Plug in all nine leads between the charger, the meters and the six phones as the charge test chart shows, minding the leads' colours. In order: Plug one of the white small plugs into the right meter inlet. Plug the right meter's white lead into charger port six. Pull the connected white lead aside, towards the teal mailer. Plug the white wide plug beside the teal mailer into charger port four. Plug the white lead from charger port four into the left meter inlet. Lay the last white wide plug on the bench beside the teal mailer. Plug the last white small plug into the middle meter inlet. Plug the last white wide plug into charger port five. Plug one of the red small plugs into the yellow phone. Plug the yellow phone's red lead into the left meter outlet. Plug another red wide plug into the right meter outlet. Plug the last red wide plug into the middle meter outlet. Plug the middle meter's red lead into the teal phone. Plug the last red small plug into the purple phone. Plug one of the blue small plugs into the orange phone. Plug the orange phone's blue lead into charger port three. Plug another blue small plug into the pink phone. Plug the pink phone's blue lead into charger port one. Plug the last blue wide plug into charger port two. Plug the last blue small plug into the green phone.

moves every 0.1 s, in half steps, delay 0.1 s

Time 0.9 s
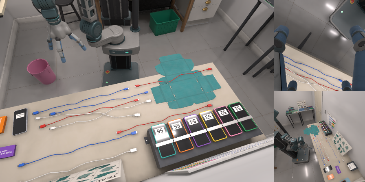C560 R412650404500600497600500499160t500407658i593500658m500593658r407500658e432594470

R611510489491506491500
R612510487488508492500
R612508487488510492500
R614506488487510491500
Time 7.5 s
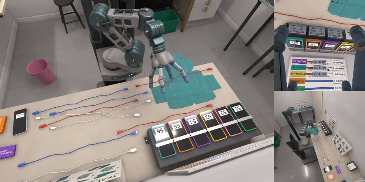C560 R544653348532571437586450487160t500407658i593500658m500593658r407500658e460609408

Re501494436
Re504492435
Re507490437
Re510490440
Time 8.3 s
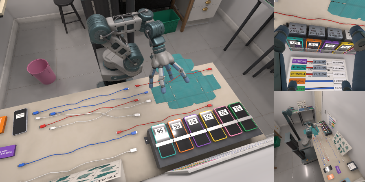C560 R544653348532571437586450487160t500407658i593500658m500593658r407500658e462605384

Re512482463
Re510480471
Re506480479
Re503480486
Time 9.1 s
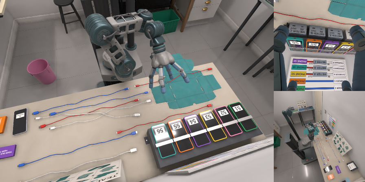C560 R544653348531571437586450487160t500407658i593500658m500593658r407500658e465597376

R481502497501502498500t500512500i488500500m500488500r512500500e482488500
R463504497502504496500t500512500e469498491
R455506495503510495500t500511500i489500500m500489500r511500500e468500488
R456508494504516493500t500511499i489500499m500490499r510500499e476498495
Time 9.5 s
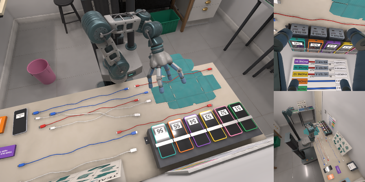C560 R539654348531571436585449484145t500418658i583500658m500583658r417500658e460596375

R465510494505522491500t500511500i489500500m500489500r511500500e485498499
R468508493504522488500t500511500i489500500m500489500r511500500e487498503
R471508492504522488500t500512500i488500500m500489500r512500500e487498507
R471508492503522490500t500512500i489500500m500489500r511500500e487496512
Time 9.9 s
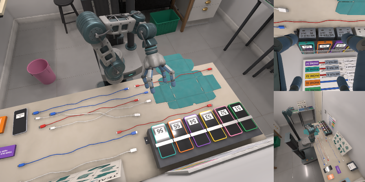C560 R531655346526570434577443471120t500431658i570500658m500571658r429500658e456595376

R473510491503522490500t500511500i489500500m500489500r511500500e491496509
R474510489504522488500t500512500i489500500m500489500r511500500e491496509
R476510490504522488500t500512500i488500500m500489500r512500500e489496512
R475508492503522490500t500512500i488500500m500488500r512500500e494498512
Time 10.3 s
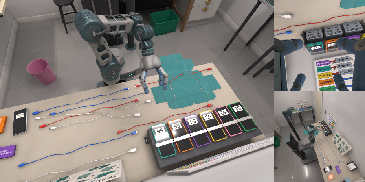C560 R525657344521570431566438458093t500446658i557500658m500558658r442500658e454594378

R477508493503522490500t500512500i488500500m500488500r512500500
R480510490504522488500t500512500i488500500m500488500r512500500
R479510489502522487500t500513500i487500500m500487500r513500500
R478508491501522489500t500513500i487500500m500487500r513500500
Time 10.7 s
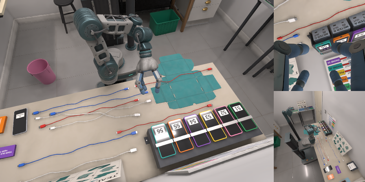C560 R521659342515569430553434447064t500461658i543500658m500544658r456500658e454594379

R479508492501522489500t500513500i487500500m500487500r513500500
R482510491501522489500t500513500i487500500m500487500r513500500
R481510488501522489500t500506500i487500500m500487500r513500500
R481510488501522489500t500502499i493500499m500493499r507500499e496498516
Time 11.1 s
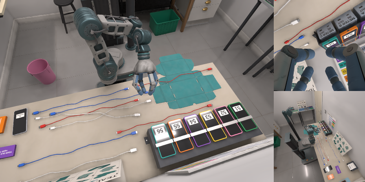C560 R516661340510569428538431439033t500477658i528500658m500529658r472500658e454594380

R480510490502522487500t500511495i484500493m500484493r516500493
R482510491500522487500t500503499i496500498m500496498r504500498
R483510489499522488500t500510496i484500493m500484493r516500493
R483510489499522488500t500514492i477500487m500477487r523500487
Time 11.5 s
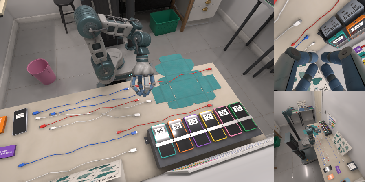C560 R512663338504568427522428434014t500484655i517500654m500517654r483500654e454594382

R482510491499522488500t500496502i505500503m500505503r495500503
R483510489499522488500t500495503i506500504m500506504r493500504
R483512489499520488500t500492504i509500505m500508505r491500505
R483512489499520488500i505500503r495500503
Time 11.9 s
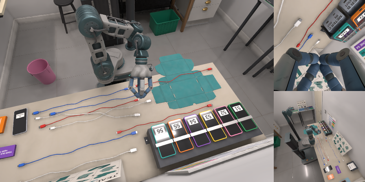C560 R509665336498568426505427432014t500484656i515500655m500516655r484500655e455594383

R483510489499522488500
R486510488499522488500
R486512488497522487500
R484512487497522487500
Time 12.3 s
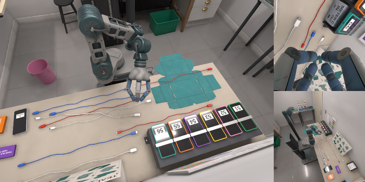C560 R505668333492568427488426434019t500480657i519500657m500519657r481500657e456594384

R486512488497522487500
R486510488496522489500
R486512488496522489500
R486512488497522487500
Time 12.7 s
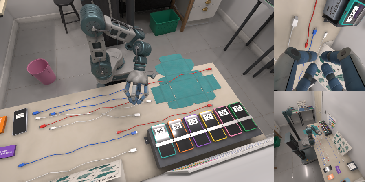C560 R502670331486567427471426439020t500480657i519500657m500519657r481500657e459594385

R484512487497520487500
R484512487496520489500
R484514487496522489500
R487514487496522489500
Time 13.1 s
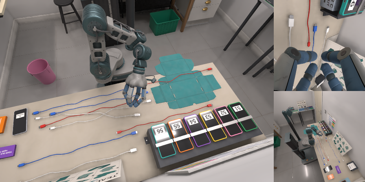C560 R498673328480566428456428446020t500480657i519500657m500519657r481500657e461594386

R487514487495522488500
R487514487495522488500
R487514487495520488500
R485516486495520488500
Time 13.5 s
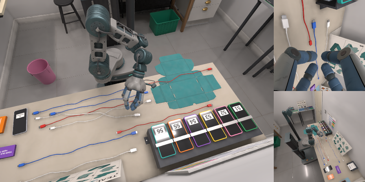C560 R495676325474566429442431457020t500480657i519500657m500519657r481500657e464595386

R485516486495520488500
R485518486495522488500
R486518484495522488500
R487518482494522490500
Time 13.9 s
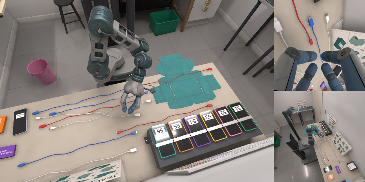C560 R492680322469565431430435470020t500480657i519500657m500519657r481500657e468596385

R487518482494522490500
R487520482494520490500
R487522482494520490500
R485524481492520489500
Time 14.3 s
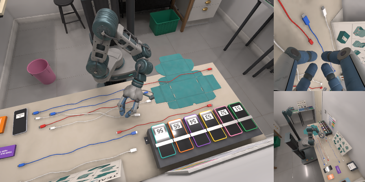C560 R489684318463565433422439485020t500480657i519500657m500519657r481500657e473598383

R486526479492522489500
R487528478492520489500
R486530475496514491500
R486532475498508495500
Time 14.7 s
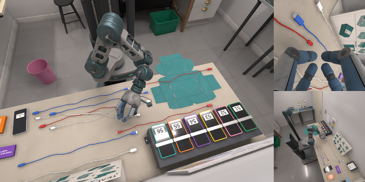C560 R486690314458564436417445500020t500480657i519500657m500519657r481500657e477601380

R490524484
R496510494
hold
hold
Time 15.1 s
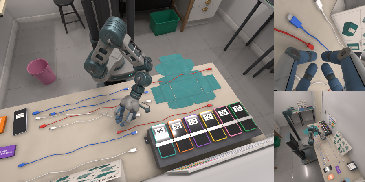C560 R484694311457564437416446502020t500480657i519500657m500519657r481500657e478602378

R501500498
hold
R500500500
R502506496
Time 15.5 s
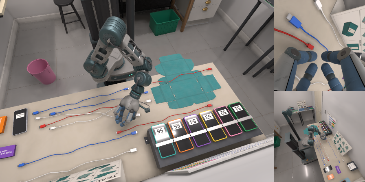C560 R484694311457564437416446502020t500480657i519500657m500519657r481500657e478602378

R508520484500502500500
R513534471
R514542464500502500500
R511540470
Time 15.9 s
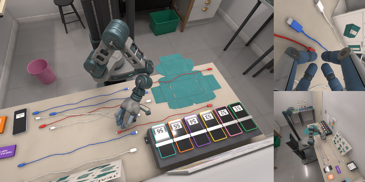C560 R486699307456564437416446503020t500480657i519500657m500519657r481500657e485606374

R506536479
R502528487
R498520495500500500500
R498512499
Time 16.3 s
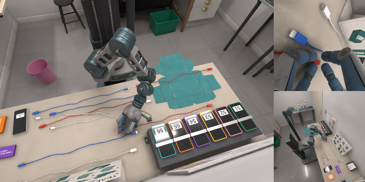C560 R487706303456564438416446504020t500480657i519500657m500519657r481500657e489610370

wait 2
Rt500499501
hold
Rr498500501
hold
Rt500498501
R498500499500502500500
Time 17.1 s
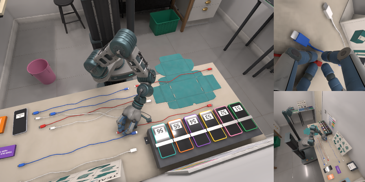C560 R487706303456564437416446504018t500482657i519500657m500519657r482500657e489610370

R496498500500504500500
R489498499500508500500t500498501r497500501
R482498500500512500500t500498501
R479500501500514500500r499500500
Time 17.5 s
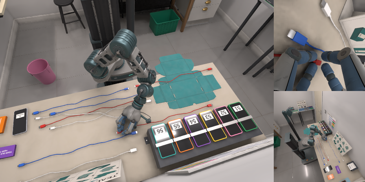C560 R485706303453564440416446508020t500480658i519500657m500519657r480500658e489611369

R478500500500514500500t500499500
R474500498500518500500r501500500
R469500495500522500500
R460502495500528500500
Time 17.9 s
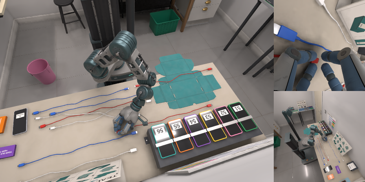C560 R479706303445564447418446519020t500479658i519500657m500519657r480500658e489611367

R451502495500532500500
R446500495500536500500
R445500494500536500500t500501500
R445500493500534500500
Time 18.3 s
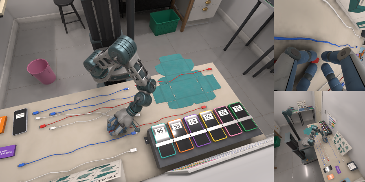C560 R468706302434565462425446539020t500480658i519500657m500519657r480500658e488613361

R444500492500530500500
R438500489502522501500e472512475
R431500485499514502500
R424500482499510502500
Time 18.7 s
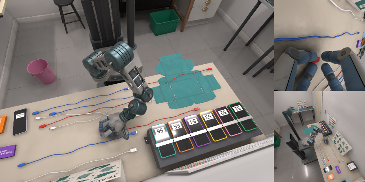C560 R455706300428564474433446551019t500481658i519500657m500519657r480500658e483615355

R420500480
R420500480500502500500
R419500479
R420500477
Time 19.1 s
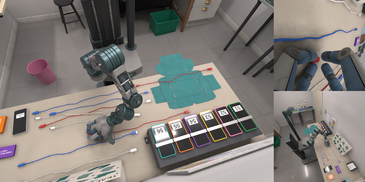C560 R438706296427564476435446553019t500481658i519500657m500519657r481500658e473615352

R420500477500502500500
R419500479
R419500479
R419500479498500499500
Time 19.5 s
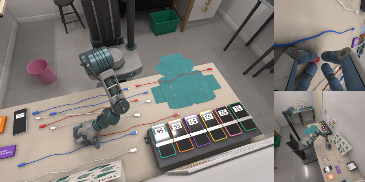C560 R421706291427564477435445553019t500481658i519500657m500519657r481500658e463615349

R419500479498502499500
R419500479
R419500479
R419500479500502500500t500499499r500500499
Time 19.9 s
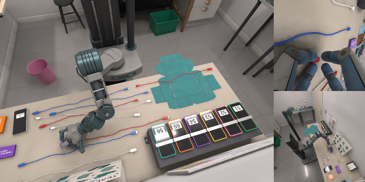C560 R404706287427565478436446554019t500481658i519500657m500519657r481500658e453616346

R419500479
R420500477
R419500479e448516496
R419500479499502502500i497500499m500497499r502500499
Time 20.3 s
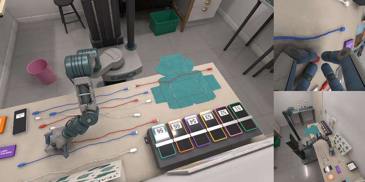C560 R387706282427565479436446555020t500480657i519500657m500519657r481500657e443618344

R420498480t500504498i492500496m500492496r507500497
R429500480m500493497
R440500485498500499500t500503499
R462500490t500502500m500497499r504500499
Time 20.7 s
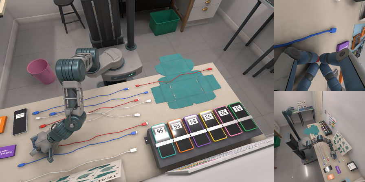C560 R372706278426564480437446556010t500483655i512500654m500513654r486500654e434622342

Rt500502500i497500499m500497499r503500499
R500500500t500503499i495500498m500495498r504500498
Rt500501499i498500499m500498499r502500499
Rt500499501i502500501m500502501r499500501
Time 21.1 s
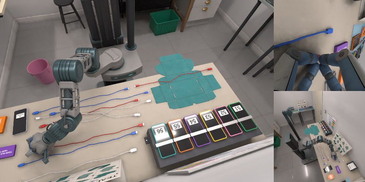C560 R370706278426564479437446556007t500486655i511500654m500512654r488500654e433622342

Rt500497502i504500502m500503502r497500502
R504494500t500495503i508500503m500507503r493500503
R505484503
R505476507i505500502r495500502
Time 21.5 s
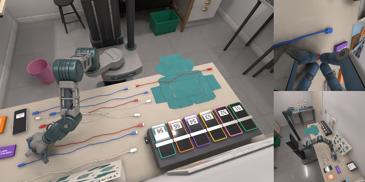C560 R371705278426564479437446556017t500481657i517500656m500517657r483500657e433621342

R501482507
hold
Rm500501500
hold
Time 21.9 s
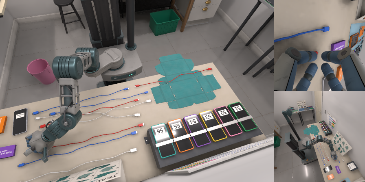C560 R371703279426564479437446556019t500480658i519500657m500519657r481500657e433620344

R500486509
R497466523
R494448546500502500500
R491444572
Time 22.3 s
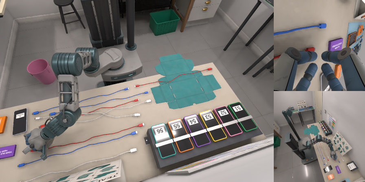C560 R370697284426564479437446556020t500480658i519500657m500519657r481500657e433614349

R486452589500504500500
R485462600
R485476605502504501500
R486486607503506499500
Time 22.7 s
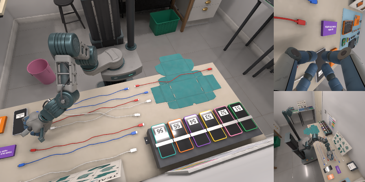C560 R367688304426564480438446557020t500480658i519500657m500519657r481500657e430604366

R486500607501506498500
R485512605
R489522589502504501500
R493528563
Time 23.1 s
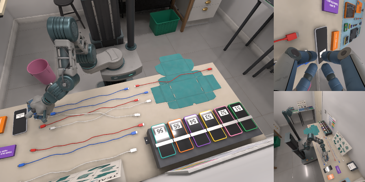C560 R365690325425564482440446559020t500480658i519500657m500519657r481500657e428599379

R495524536
hold
hold
R503500499
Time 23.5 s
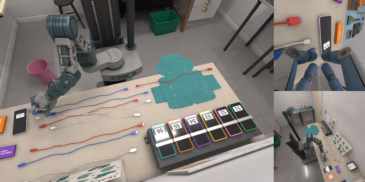C560 R364693330425564483440446559020t500480658i519500657m500519657r481500657e427599380

hold
R499504497500502500500
R499518484500506500500e498516472
R498532472500512500500
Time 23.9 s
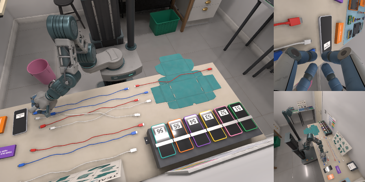C560 R364694329425564485441446560020t500480658i519500657m500519657r481500657e427600378

R497542467500514500500
R496544469500512500500
R495540479500508500500
R494530490
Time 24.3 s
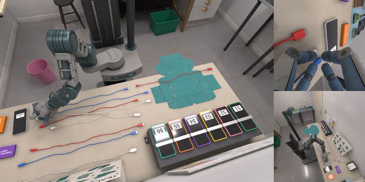C560 R363703323424564492447445565020t500480658i519500657m500519657r481500657e428607364

R496520496
R498512499498500499500
R500506500
hold
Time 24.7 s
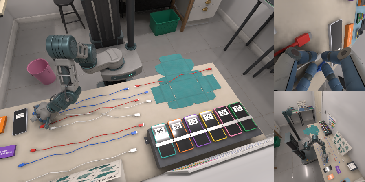C560 R362706322424564492447446566020t500481657i519500657m500519657r481500657e427609362

hold
R500498500
R500496500
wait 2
Rt500501500i499500500m500499500r501500500
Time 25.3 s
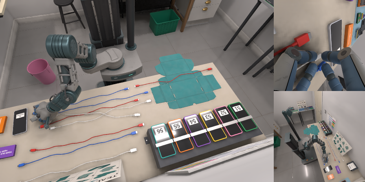C560 R362706322424564492447446565020t500480658i519500657m500519657r481500658e427608362

Rt500506497i491500496m500491496r509500496
Rt500503500i497500500m500497500r503500500
Rt500508497i489500495m500489495r512500495
Rt500498501i503500501m500503501r498500501
Rt500506497i491500496m500491496r509500496
Rt500497502i504500503m500504503r495500503
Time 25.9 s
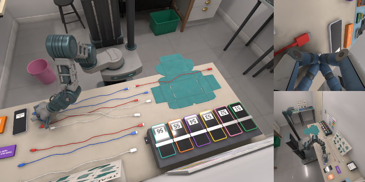C560 R362706322424564491447446565009t500486656i513500655m500513655r488500655e427608362

Rr496500502
hold
R502502501
R502504501m500501500
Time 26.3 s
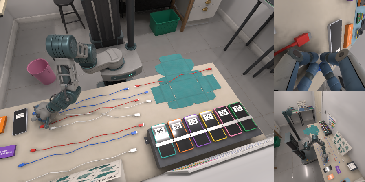C560 R362706322424564492447446565013t500484658i516500658m500516658r484500657e427608362

R500504500i501500500
hold
hold
Rt500505500i495500500m500495500r505500500
hold
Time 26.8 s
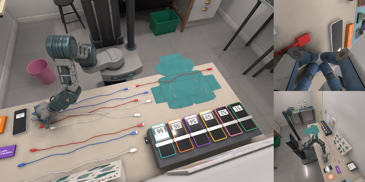C560 R362706322424564492447446565014t500484658i516500658m500516657r484500657e427609362

Rt500506500i495500500m500495500
Rt500506500i494500500m500495500r505500500
Rt500506500i494500500m500495500r505500500
Rt500506499i493500499m500494499r506500499
